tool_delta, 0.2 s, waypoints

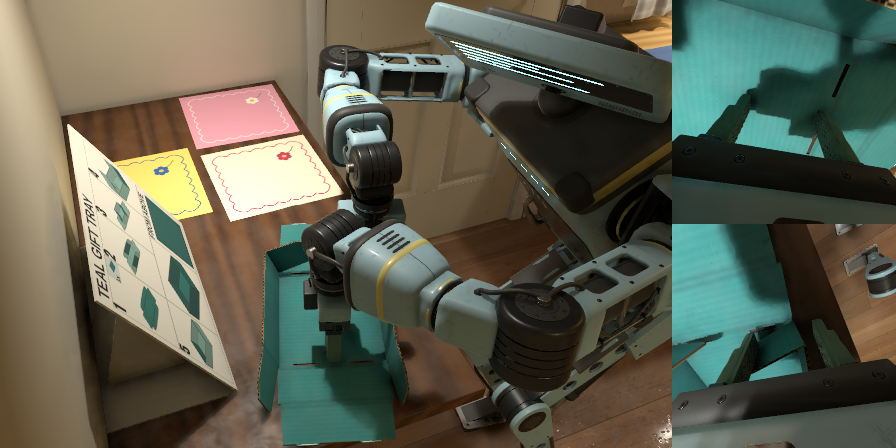R 73 787 826, -1 100 0, 100 1 7, 66. L 9 809 669, 0 100 0, 6 0 -100, 76. Base. Camera 823, 1 65 76, 100 -2 0

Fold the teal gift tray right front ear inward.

R486495500500500500485 L500500511499501500501
